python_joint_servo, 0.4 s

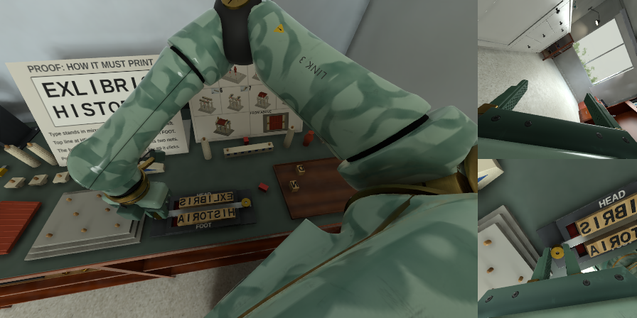R joints 124 3 -118 103 125 -71 154, 430 25 830, -1 0 -100, -69 -72 1, 24. L joints -9 -4 40 55 -19 -114 49, -117 441 521, -93 37 -8, 21 67 71, 110. Torso joints 207. Base. Head -38 51. Camera 186 -47 1233, 49 -39 -78, -62 -79 0
right.servo_j([2.158, 0.045, -2.059, 1.792, 2.186, -1.245, 2.694])
right.gripper.move(0.024)
left.servo_j([-0.161, -0.075, 0.705, 0.952, -0.337, -1.985, 0.847])
left.gripper.move(0.110)
torso.move(0.207)
base.move(0.000, 0.000, 0.000)
head.move(-0.663, 0.893)

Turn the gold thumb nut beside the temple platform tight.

right.servo_j([2.166, 0.037, -2.068, 1.790, 2.196, -1.237, 2.741])
right.gripper.move(0.000)
